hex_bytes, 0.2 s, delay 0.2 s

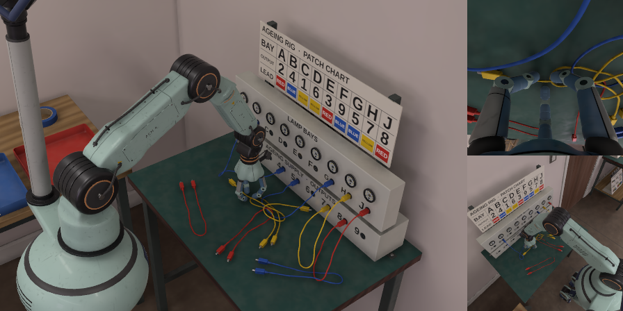R 46 1315 1435, 0 100 0, 29 0 -96, 22, tips 0 -19 147, 16 10 146, -16 9 147. Base. Camera 2090, 0 63 78, 100 0 0

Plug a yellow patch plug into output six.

800800800800800800EC080081E80181580A7FF81F7F9802800800800
